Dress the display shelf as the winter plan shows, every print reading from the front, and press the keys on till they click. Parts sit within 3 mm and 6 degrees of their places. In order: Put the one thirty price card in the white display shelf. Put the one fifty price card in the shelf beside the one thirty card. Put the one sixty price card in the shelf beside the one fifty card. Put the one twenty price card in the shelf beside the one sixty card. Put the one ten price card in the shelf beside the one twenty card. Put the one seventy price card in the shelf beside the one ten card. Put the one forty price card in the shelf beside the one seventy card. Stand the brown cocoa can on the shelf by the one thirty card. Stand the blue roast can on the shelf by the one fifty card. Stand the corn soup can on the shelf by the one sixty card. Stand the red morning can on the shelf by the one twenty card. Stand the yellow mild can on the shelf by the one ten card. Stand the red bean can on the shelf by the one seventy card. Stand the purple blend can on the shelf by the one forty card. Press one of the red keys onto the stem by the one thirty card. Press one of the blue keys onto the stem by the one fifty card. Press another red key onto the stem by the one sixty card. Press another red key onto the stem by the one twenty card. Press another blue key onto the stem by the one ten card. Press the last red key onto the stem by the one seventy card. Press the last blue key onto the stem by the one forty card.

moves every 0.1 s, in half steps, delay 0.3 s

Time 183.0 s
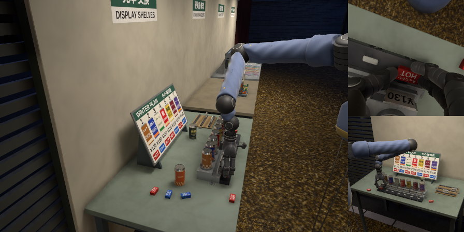C523 R567693514500600497493497400029t500474676i515517675m485534679e597557608

R504494495
R503492497
R503490497t500518494i500498500m500477494
Rt500515495i500499500m500478494
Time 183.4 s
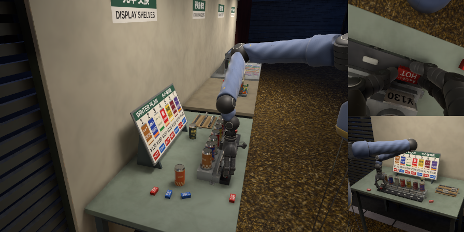C523 R567693514500600497493497400027t500475676i515515674m485534679e597557608

Rt500511497i500503501m500480495
R503496500t500506498i500506502m500483495
Rt500502500i500509503m500486497
hold
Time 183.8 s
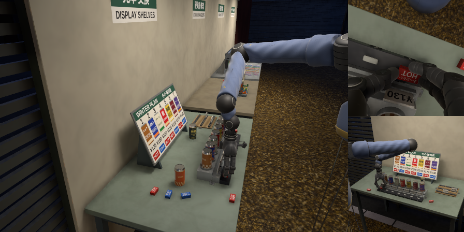C523 R567692514500600497493496400026t500476676i515514674m485535680e598557608

Rt500504499m500488497
Rm500490497
R503500500
R503502503502502501500
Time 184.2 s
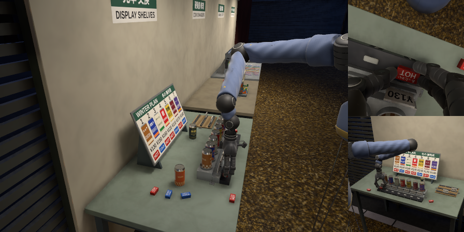C523 R567691514500600496493496400033t500472677i515522677m485533679e598557608

R503504503
R504506498500500500500
R503508497
R501508498
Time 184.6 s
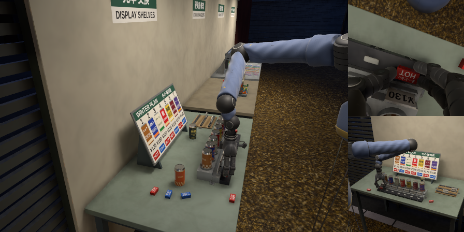C523 R567692515499600497492497400033t500472677i515523677m485532679e598557608

R503506500
R502506501t500507498m500490498
R500506500
R500508500t500508498i500499500m500488498
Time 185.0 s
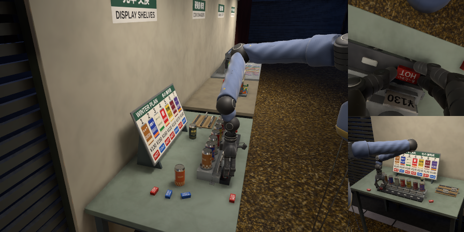C523 R567694514499600497492497400033t500472677i515523677m485533679e597558608

R500510500
R501498498t500509497i500498499m500486497
hold
Rt500510497i500497499m500485497
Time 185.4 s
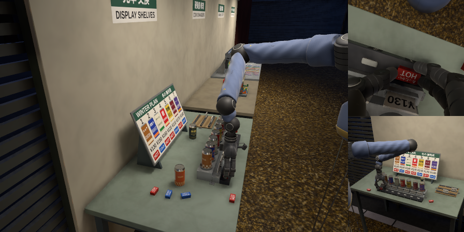C523 R567695515499600497492497400032t500473676i515522677m485534679e597558608

hold
Rt500511497m500484497
Rt500512496i500498499
Rt500511497m500486497
R500498500t500504499i500499500m500494499
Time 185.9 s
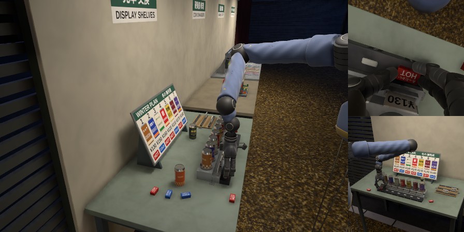C523 R567694515499600497492497400030t500474676i515519675m485534679e597558608

R498496499t500499500i500501501m500501500
Rt500498500i500503501m500502500
Rt500497500i500505501m500503500
R501496498t500496500i500506500m500504500
Rt500491500i500512501m500505499
Ri500512501m500502499
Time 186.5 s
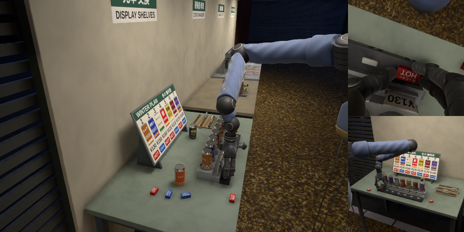C523 R567694515499600497492497400035t500471676i515521676m485536679e597558608

Rm500498499
Ri500505501
Ri500503501m500497500
R501482498500502500500
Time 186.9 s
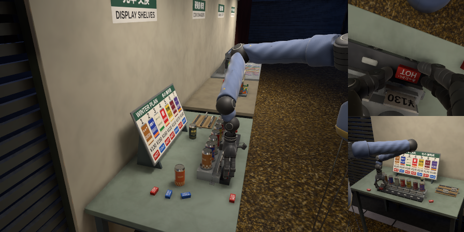C523 R567694514499600497492497400051t500463676i515533677m485539678e597558608

R500462497500504500500t500498500i500504500m500501500
R486438488500514500500m500502500
R465422473501526498500
R434436454503538500500
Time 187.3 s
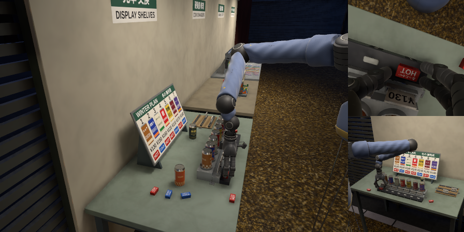C523 R567690514499600497491497401052t500462676i515536678m485537678e598557609

R408466438503550500500e427508441
R395492429501556498500e418514427
R392508429501558498500e420520421
R398520432503558500500e425528418
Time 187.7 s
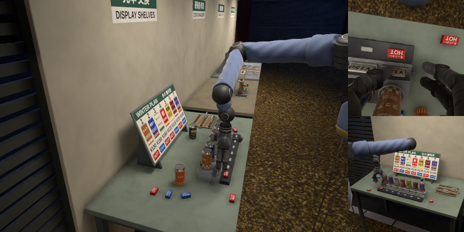C523 R553678505499600498463497407055t500461676i515539678m485538678e589556601

R400524433502558501500e431530415
R405530435502552501500e440530420
R412536440502544501500e447532421
R432540453500532503500e461530435
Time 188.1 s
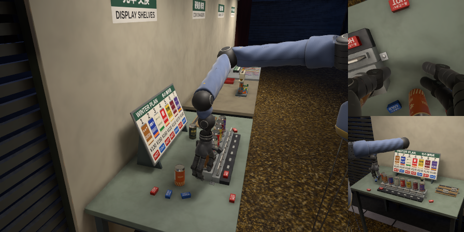C523 R529682490501600499426500432055t500461676i515539678m485538678e571561583

R456538468500520503500
R480530486500512503500
R495518496
R502508501
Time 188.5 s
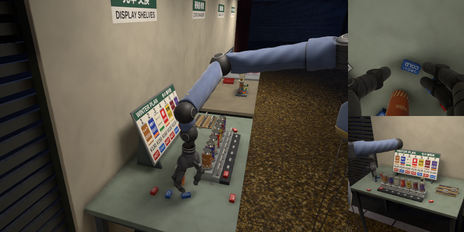C523 R513691480501600500411501454056t500461676i515539678m485538678e562567568

hold
hold
R505500497
R507502495
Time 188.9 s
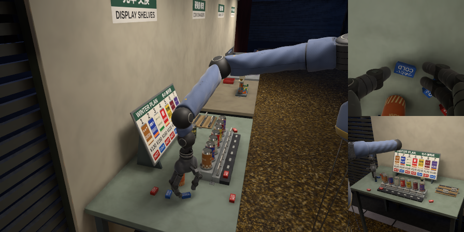C523 R512694480500600500410500456056t500461676i515539678m485538678e561569567

R507506495
R508510497
R507516498t500504500i500497500m500497500
R504518498t500503500
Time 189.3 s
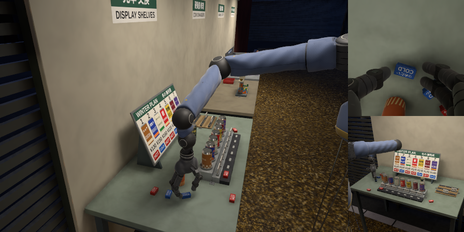C523 R513696479500600500410500456056t500461676i515539678m485538678e561569566

R501514498t500505499i500496499m500496499
R501508498t500512497i500490498m500490498
R501504498t500506500i500493500m500493500
Rt500509501i500490501m500490501
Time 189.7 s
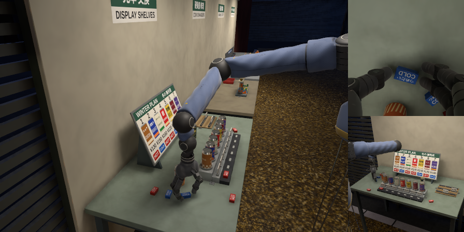C523 R513700479500600500410500456050t500464676i515536678m485536678e561571565

Rt500502500i500500501m500498500
Rt500513496i500493498m500490497
Rt500522492i500487495m500482494
Rt500523491i500486494m500480493
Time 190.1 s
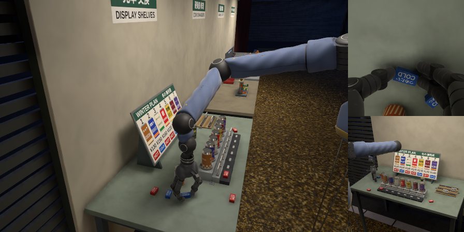C523 R513700479500600500410500456037t500469676i515527678m485532679e561572565

R504496498500498500500t500524491i500487496m500475493
R506482500m500472492
R510462503500496500500
R528438516500488500500t500520493i500497500m500468490
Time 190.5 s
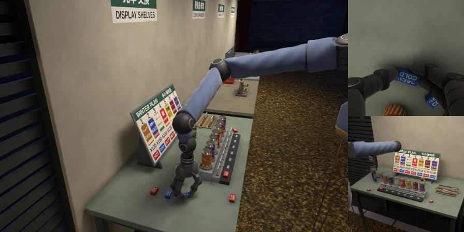C523 R513700479500600500411500455027t500475674i515514672m485534678e561572565

R555426531499480502500m500467490e527460555
R579432546500472503500e543460573
R594446556502466501500e555466584
R602460563500462500500t500521492i500498500m500466489e563474583
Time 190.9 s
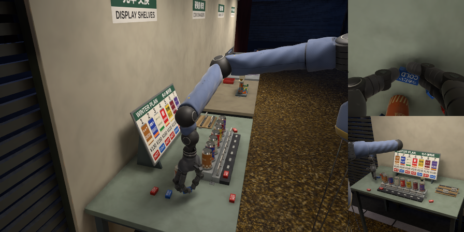C523 R519689483499600500415499447023t500477675i515509672m485536679e565566574

R603470564498460499500e571474584
R603476567500458500500
R602482568500456500500
R601486570498456499500
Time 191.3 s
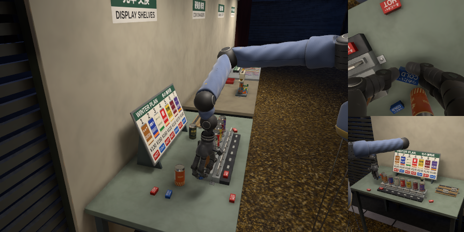C523 R540679496497600498433497426022t500477675i515507672m485536679e579558592

R601490573498458499500
R596500579497460500500
R585512583497462500500t500520492i500501500
R559526579500470500500
